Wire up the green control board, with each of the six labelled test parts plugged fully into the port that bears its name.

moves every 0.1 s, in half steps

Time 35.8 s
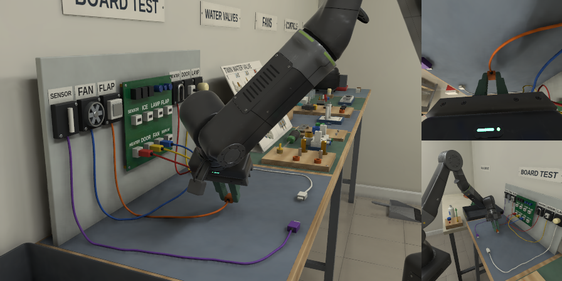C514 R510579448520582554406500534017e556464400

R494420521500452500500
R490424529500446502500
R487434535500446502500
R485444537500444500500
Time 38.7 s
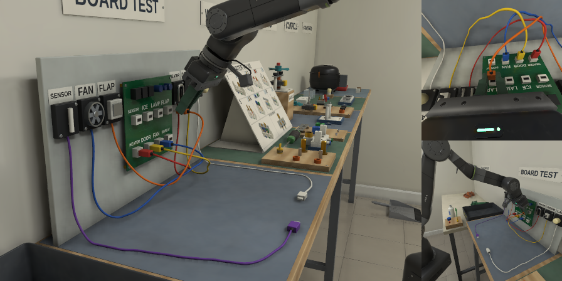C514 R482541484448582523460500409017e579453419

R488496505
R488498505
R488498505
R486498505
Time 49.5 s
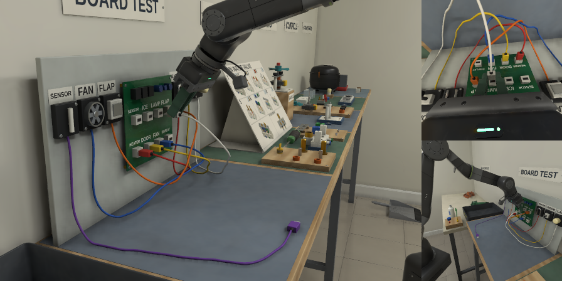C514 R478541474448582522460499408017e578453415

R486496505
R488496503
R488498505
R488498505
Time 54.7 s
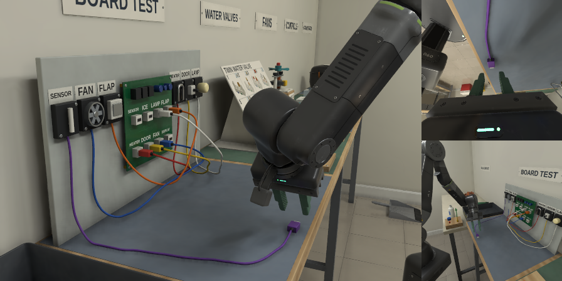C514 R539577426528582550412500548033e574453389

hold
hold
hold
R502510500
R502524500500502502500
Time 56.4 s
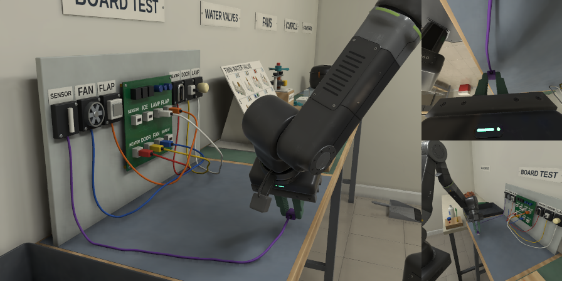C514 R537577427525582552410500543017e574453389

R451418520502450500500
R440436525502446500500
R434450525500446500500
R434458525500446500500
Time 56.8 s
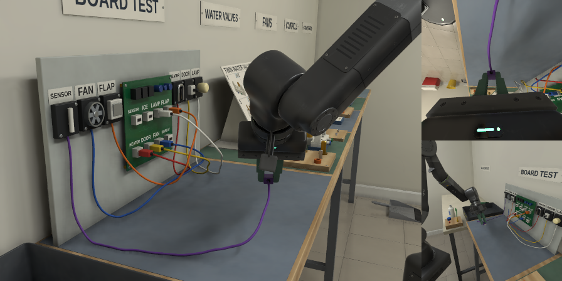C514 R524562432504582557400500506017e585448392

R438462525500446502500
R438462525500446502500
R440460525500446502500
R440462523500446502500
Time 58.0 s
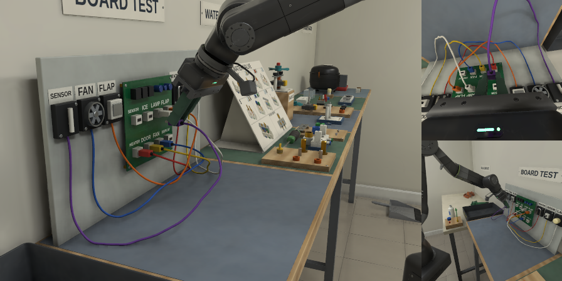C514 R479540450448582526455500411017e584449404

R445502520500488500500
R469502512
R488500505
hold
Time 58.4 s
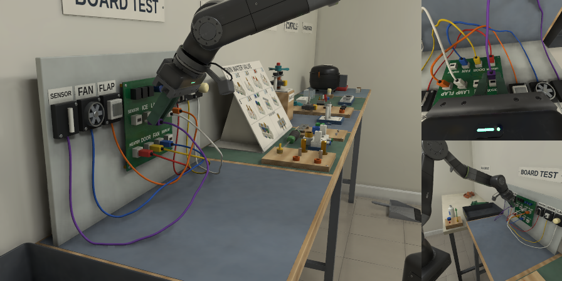C514 R470541453447582523460500408017e577452406

hold
hold
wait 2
R504496498
hold
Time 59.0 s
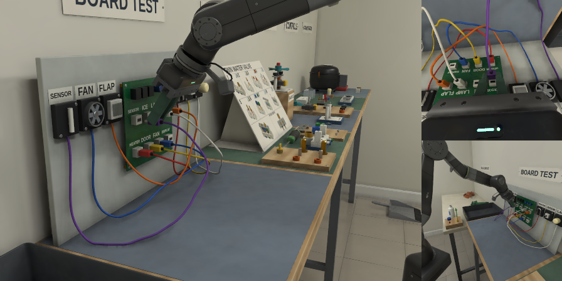C514 R470541453447582523460500408017e577452406

R504498498
hold
hold
R494498502
R486498505
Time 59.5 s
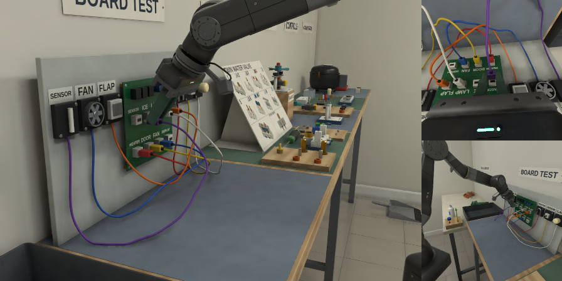C514 R469541454447582523460500408017e577452406

R484498507
R486496505
R488496505
R488498505
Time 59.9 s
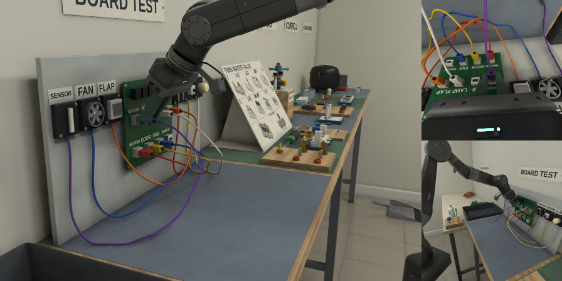C514 R466541455448582523460500408017e574454407

R488498505
R484498507
R481498507
R477498510
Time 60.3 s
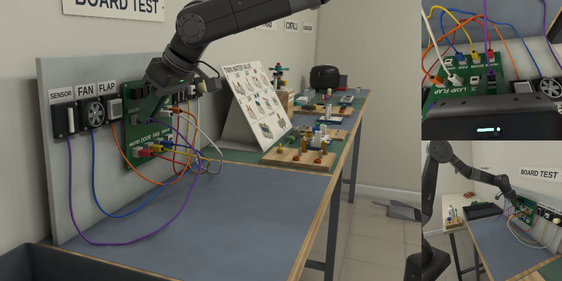C514 R464541456449583522460500409017e572455408

R479498510
R482498507502500504500
R488498505
R494498502
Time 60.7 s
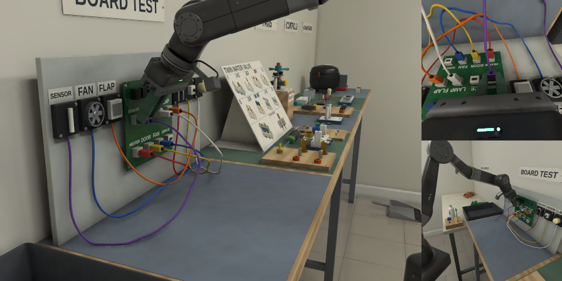C514 R464541456449583522460500408017e571455408

R500498500
R506498498
R506498498
R506498498
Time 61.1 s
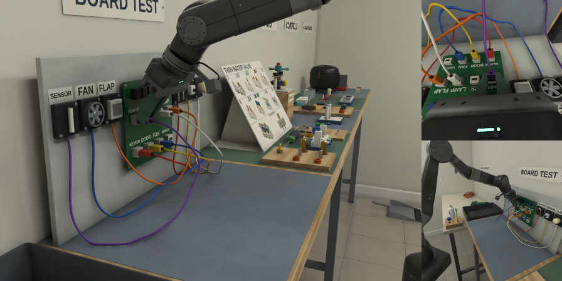C514 R464541456447582523460500408017e572454408

hold
hold
R506498498500500500512
hold
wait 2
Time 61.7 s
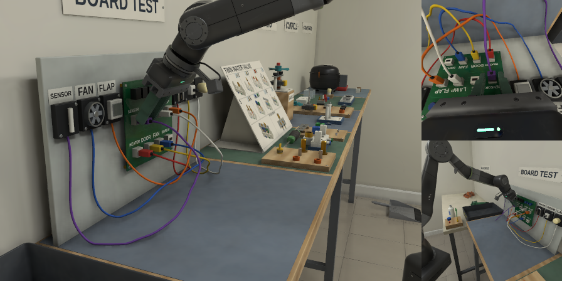C514 R465541455447582523460500408029e573454408

R508492495
R516484493
R533468485
R554454476
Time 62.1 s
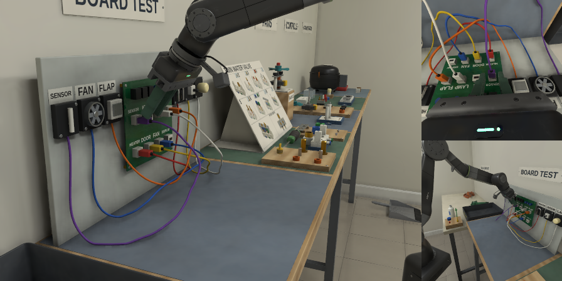C514 R469536453447582523460500408029e577452406

R572448469
R584452464
R582462464500500498540
R576472466500500498540
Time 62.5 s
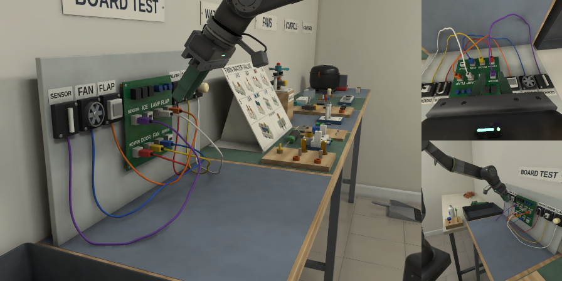C514 R486527446447582523460500408031e594445401

R560482473500500500540
R541490483500500500540
R521494490500500500540
R508498495500500500540
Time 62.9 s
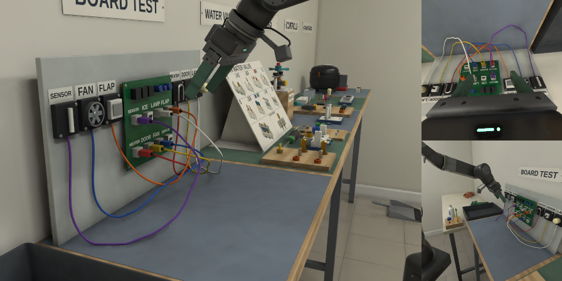C514 R494525443447582523460500408094e604443399

R502500498500500498527
hold
hold
R502498500
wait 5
R500500500
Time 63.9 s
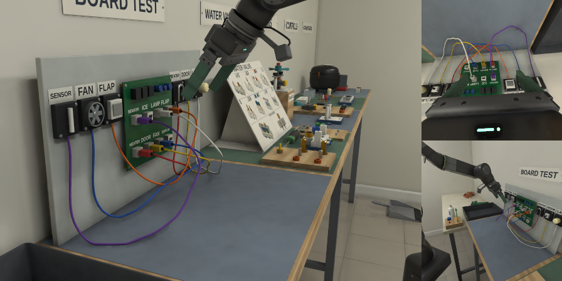C514 R494525443448582523460500408110e604443399

hold
hold
hold
hold
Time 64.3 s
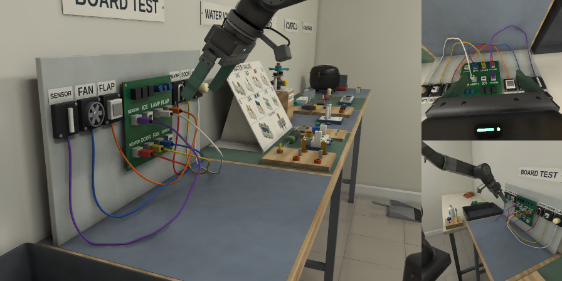C514 R494525443448582523460500408110e604443399

hold
hold
hold
hold
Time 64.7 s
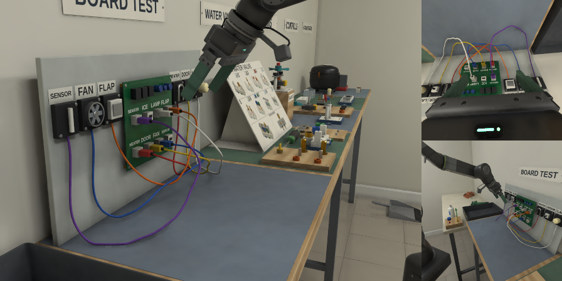C514 R494525443448582523460500408110e604443399

done
